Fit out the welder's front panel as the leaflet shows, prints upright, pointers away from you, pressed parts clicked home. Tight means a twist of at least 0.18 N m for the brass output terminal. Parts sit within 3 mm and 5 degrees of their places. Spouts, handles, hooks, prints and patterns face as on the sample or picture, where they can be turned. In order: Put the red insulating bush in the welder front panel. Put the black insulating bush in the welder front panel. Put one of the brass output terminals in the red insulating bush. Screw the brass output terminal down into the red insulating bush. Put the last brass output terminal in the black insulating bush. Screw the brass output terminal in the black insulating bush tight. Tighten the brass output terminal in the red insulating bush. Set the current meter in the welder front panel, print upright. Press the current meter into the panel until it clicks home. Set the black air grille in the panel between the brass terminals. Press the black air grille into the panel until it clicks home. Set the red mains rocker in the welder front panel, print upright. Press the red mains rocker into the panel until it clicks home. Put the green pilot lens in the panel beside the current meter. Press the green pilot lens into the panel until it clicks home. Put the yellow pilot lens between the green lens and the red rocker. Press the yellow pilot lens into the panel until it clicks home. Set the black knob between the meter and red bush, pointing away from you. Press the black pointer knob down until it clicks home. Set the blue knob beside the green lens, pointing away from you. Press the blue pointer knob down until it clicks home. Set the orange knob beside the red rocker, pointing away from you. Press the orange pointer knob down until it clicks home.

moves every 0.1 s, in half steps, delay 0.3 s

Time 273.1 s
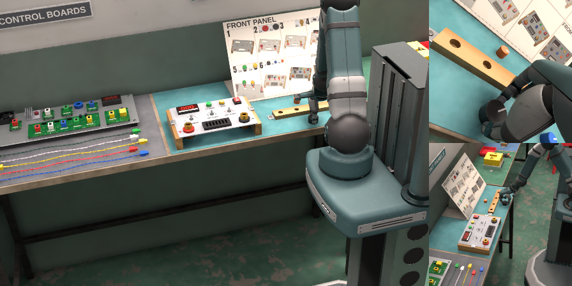C534 R567772692500600500499500600016t516525624i515569625m507543566e571641622

R454416496500490500500
R426426494500482500500
R404452492500476500500
R390478490500474500500
R384496491498474500500
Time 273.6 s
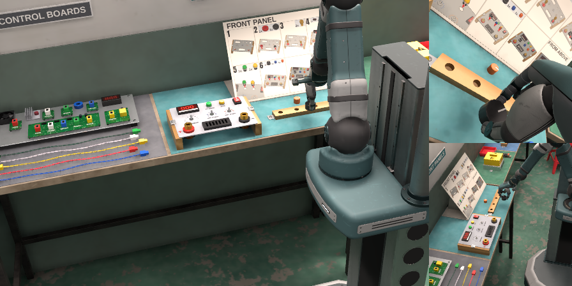C534 R560755691500600500494500600017t516525624i515569625m507544563e568633607

R380500490498472500500
R378502488500472500500
R376502488500474502500
R376502488500476502500
R378502488500476502500
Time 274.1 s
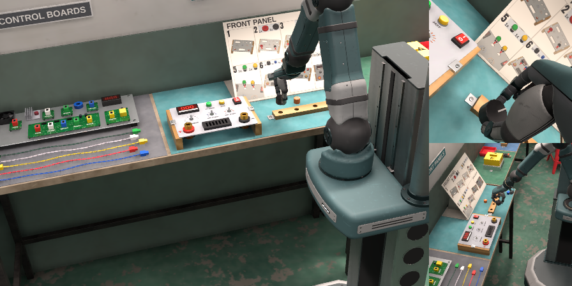C534 R533750689501600500470500595017t516525624i515569625m507544563e560633606

R378502488500476502500
R378502488500476500500
R378502488500478500500
R379502486500478502500
R379502486502480502500
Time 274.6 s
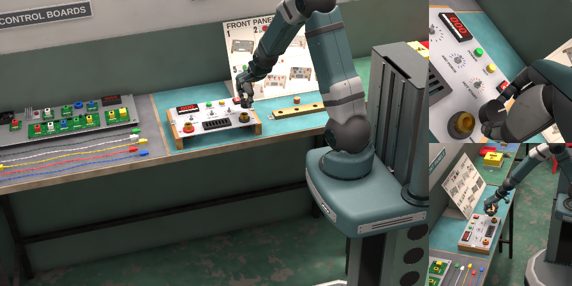C534 R503750686501600500450501587017t516525624i515569625m507544563e550636609

R381502486502480502500
R381500486500482502500
R383500487500482500500
R389504488500484500500
R398506489500486502500
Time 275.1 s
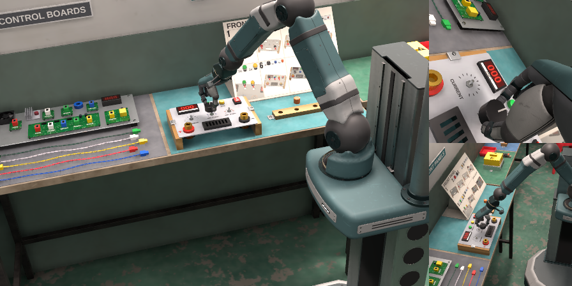C534 R473751683501600500435500576017t516525624i515569625m507544563e537643612

R422510491500490502500
R448512493502494502500
R472510495
hold
R498500498500500500500
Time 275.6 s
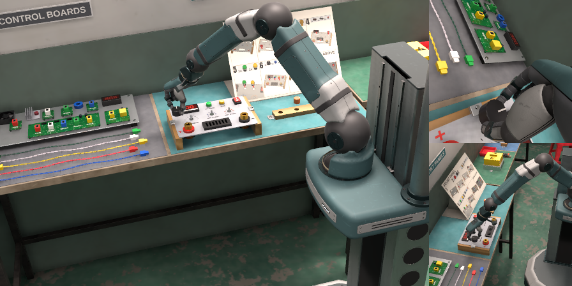C534 R448752681501600500426501567017t516525624i515569625m507544563e525652615

hold
hold
hold
B493500500
B479500500
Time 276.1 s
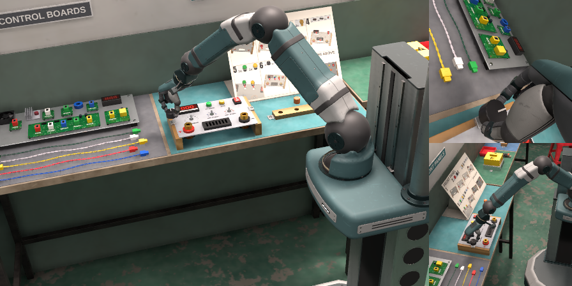C534 R446753681500600500425500567017t516525624i515569625m507544563e525653615

B462500500
B451500500
B447500500
B451500500
B462500500
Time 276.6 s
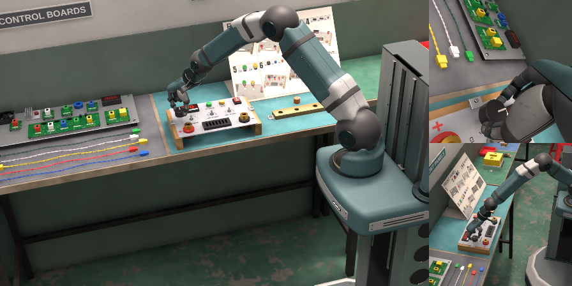C534 R459753684500600500425500567017t516525624i515569625m507544563e538652618

B478500500
hold
hold
hold
hold
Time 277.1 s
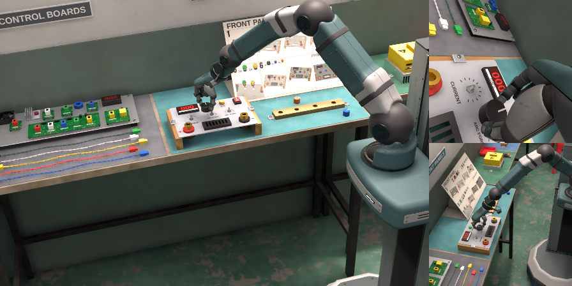C534 R475753688500600500425500567017t516525624i515569625m507544563e554652622

hold
hold
R484498497500498500500
R466498494500496500500
R449498492500494500500
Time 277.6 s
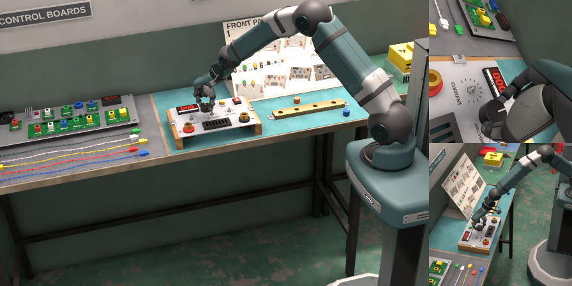C534 R474753688500600500425500567017t516525624i515569625m507544563e553652622

R441500490500492500500
R453510490
R473516493500496502500
R488512498
hold
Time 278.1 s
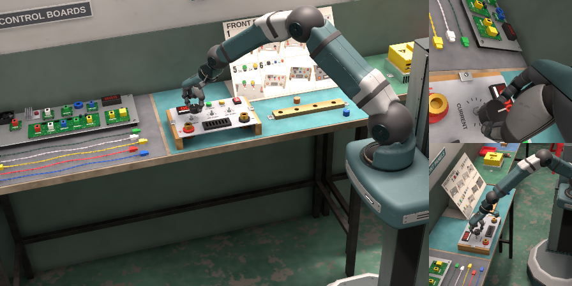C534 R463754686501600500422501563017t516525624i515569625m507544563e548658622

hold
R500498498500500500500
hold
R500502500
R500504500502498500500t501520495m500501500
R500504500
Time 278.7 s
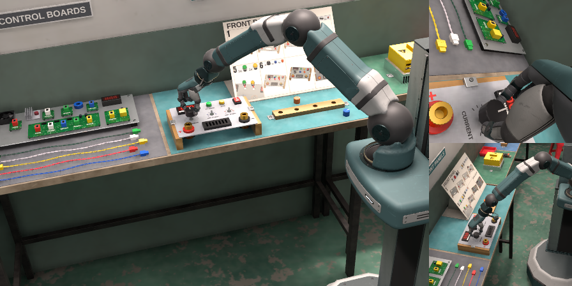C534 R462755685500600500422500562017t516525624i515569625m507544563e547659622

R500504498
R500506500
R500506500
R500508500
R500510500
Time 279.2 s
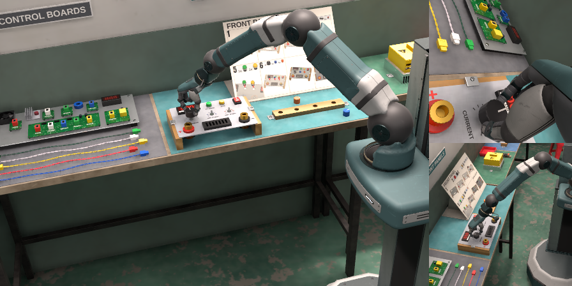C534 R462756685500600501421500562017t515525624i515569625m507545563e546660622

R500510500
R500510500
hold
hold
hold
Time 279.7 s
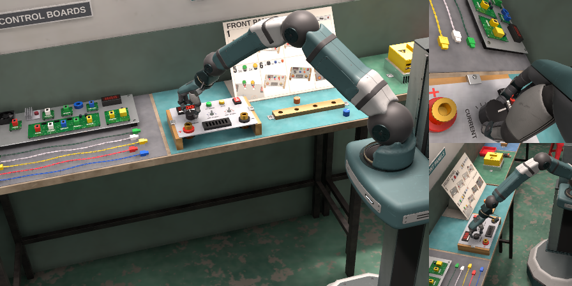C534 R462758685500600501421500562017t515525624i515569625m507545563e546661623

Rt500515496i502485496
Rt500505499i501495499
Rt500499500i500501500
Rt500497500i500503500
Rt500495500i500505500
Rt500493500i500506500m500499505
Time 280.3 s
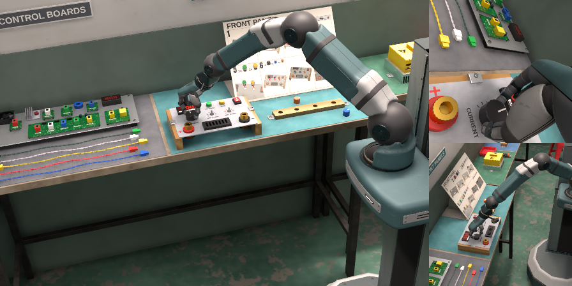C534 R462759685500600501421500562019t515524624i515570625m507545563e546661623

Rt500495500i500503500m500499506
Rt500498500m500500506
R500498500m499500506
R500488500m499499505
R502478500t500506500i500496500m500499504
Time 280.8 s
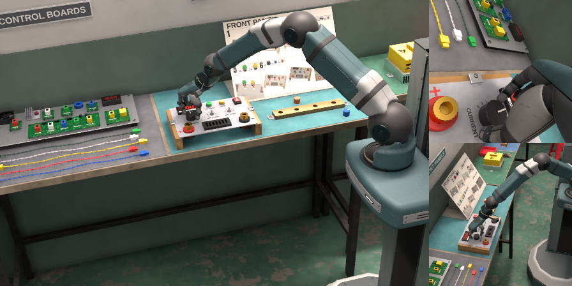C534 R462759685500600501421500562028t515517624i515576625m507544568e546661623

R502474498498502500500t500505500m500500502
R502478498t500505500i500496500
Rt500504500i500496500
R500496500
Rt500501500i500499500
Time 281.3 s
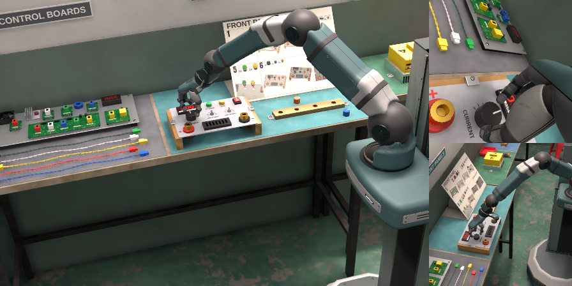C534 R462755685500600500422500562022t515521624i515573625m506543574e547659622

Rt501506499i501494499m500500499
Rt500504500i500491500m500500501
Rt500504500m500500501
Rt499503501i499498501
Rt500503500i500498500
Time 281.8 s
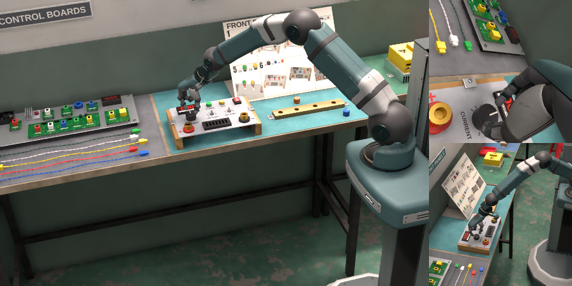C534 R462754685500600500422500562012t516528624i516566625m506543574e547658622

Rt500502500i500499500
Rt501508498i502491498m500500498
Rt500501500i500499500m500500499
Rt501507498i501494498m500500499
Rt499498501i499503501m500500501
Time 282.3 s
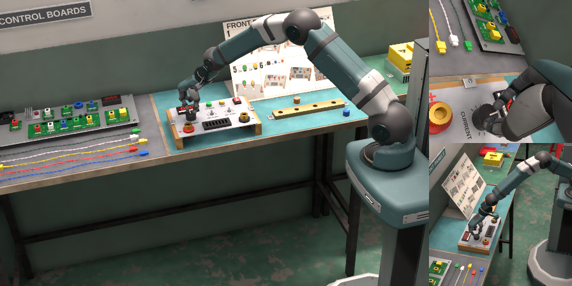C534 R462754685500600500422500562004t515532624i516560625m506543574e547658622

R502504500
R502508500t499497501
R500512500
R500512500
R500514500i500501500
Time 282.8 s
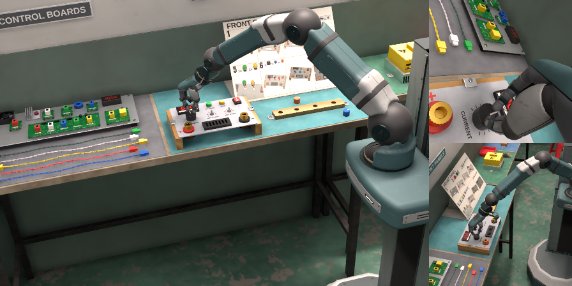C534 R462755685500600500422500562004t515533624i516560625m506543574e547659622

R500520498
R500524498
R502528498i499503501
R502534498
R502538498i499504501
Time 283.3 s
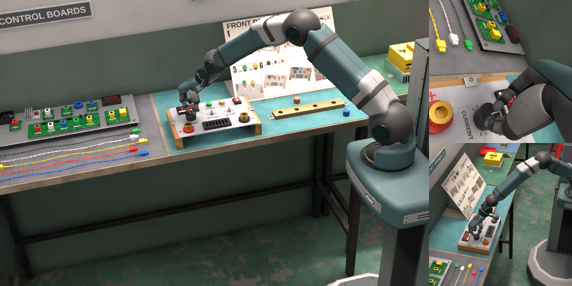C534 R462755685499600501422499562003t515533624i516559625m506544574e546659623

R502540498
R503540496t501501500i499505502
Rt501503500
Rt501509497i500497499m500500498
Rt502516495i502490497m500500497
R503534496t502515495i502491497m500500497
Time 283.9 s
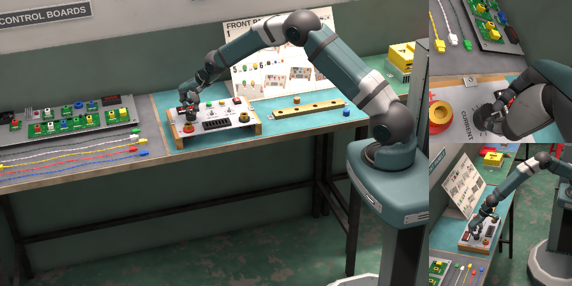C534 R462756686498600501422498563004t515532624i516558624m506544573e546660623

R503522496t502518494i502489496m500500497
R503510496t502516495i502490497
R500498498t501507498i500499500m500500501
R495492503t501495501i498513504m500500502
R495492503t501492502i497515504m500500502
Rt501492501i498512502m500500502
R500498500t500495501i499505501m500500502
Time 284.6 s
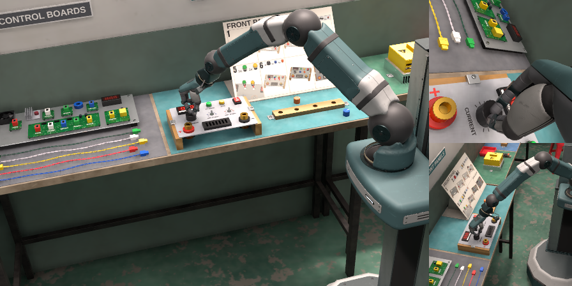C534 R462756685500600500422501562000t514535623i517554623m506544572e547659622

Rt500498500
R506492501t500494500i500506500
R514478500500502500500
R538472502500506500500
R572478506500510500500
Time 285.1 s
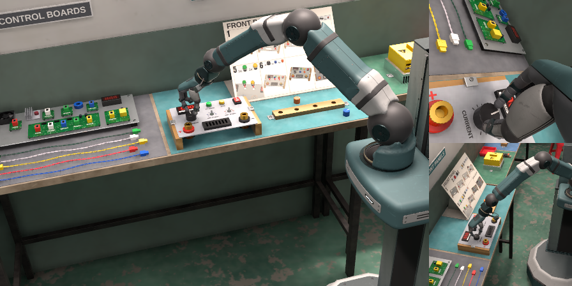C534 R462755685500600500422500562012t515528625i515566626m506544574e547659622

R600492508498514502500
R614502511497520504500
R615508513495528505500
R613510513491532507500
R608512512490536511500
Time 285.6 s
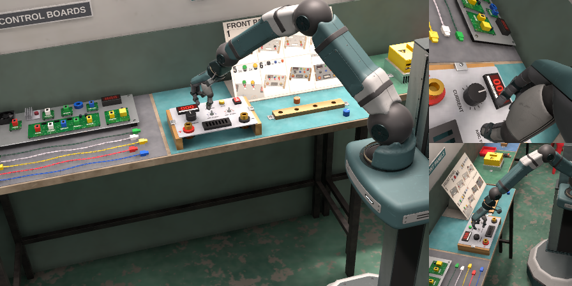C534 R478750686499600499427500569020t515522625i515571625m506544574e558648620

R600512510492536513500
R594510507492536513500
R590510507492536513500
R586510506494536513500
R585510504493536515500
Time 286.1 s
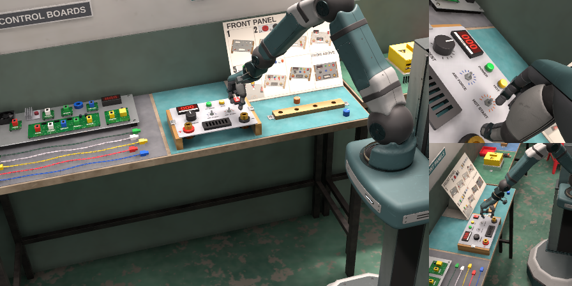C534 R507753689487599494454499589020t515522625i515571625m506544574e570641618

R585510502495536515500
R585512500497534516500
R585512500497534516500
R585512500497536516500
R587512498499536516500
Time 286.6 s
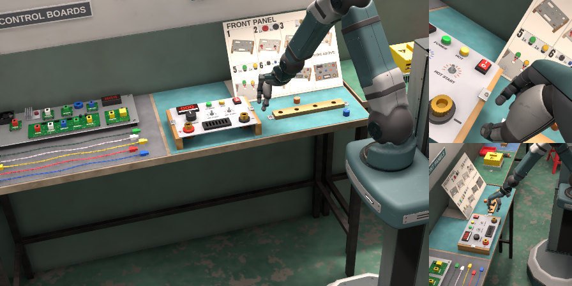C534 R526755689472596495482500598020t515522625i515571625m506544574e578637617

R590514497501536516500
R594514497503536517500
R598514496504536515500
R604514497504536513500
R610514496504536511500
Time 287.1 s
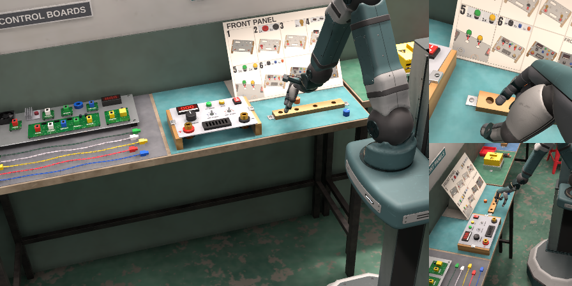C534 R548758689458590506514500599020t515522625i515571625m506544574e586635617

R616514499503536509500
R615512501501534504500
R611512502502530500500
R603510503500526498500
R587508502500522498500
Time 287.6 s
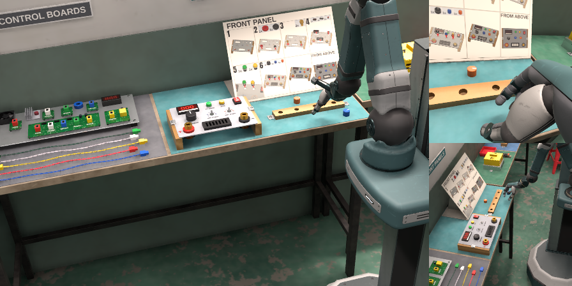C534 R575762689453585523545500589020t515522625i515571625m506544574e595636620

R566506503500516498500
R542504503500510498500
R520502501
hold
hold
